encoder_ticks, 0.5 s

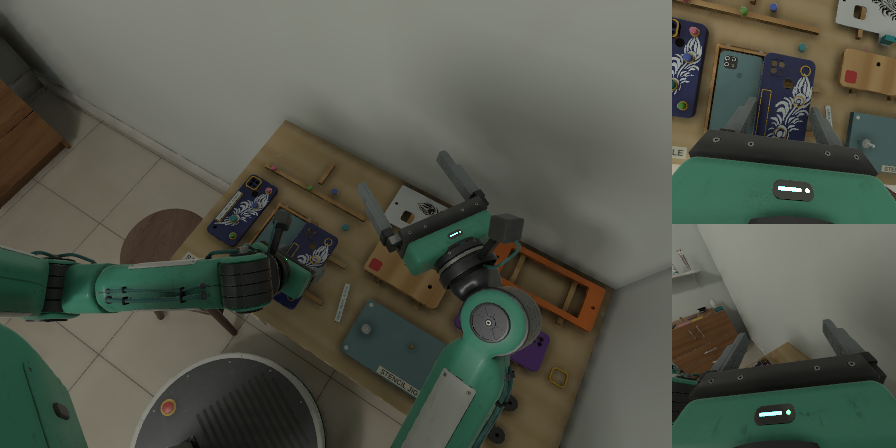R joints 27 0 -24 98 77 -62 132, 585 115 347, 14 99 -7, 99 -15 -4, 110. L joints -6 16 -30 123 -16 -93 -124, 435 186 69, 47 21 -86, 42 -91 1, 78. Torso joints 772. Base. Camera 365 -61 804, 21 34 -91, 84 -55 -1
2351,2045,1775,3165,2923,1340,3548,110,1978,2229,1702,3451,1871,995,636,78,772,0,0,2048

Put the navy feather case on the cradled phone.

2351,2044,1775,3164,2923,1340,3548,110,1872,2304,1743,3504,1889,1060,659,75,772,0,0,2048
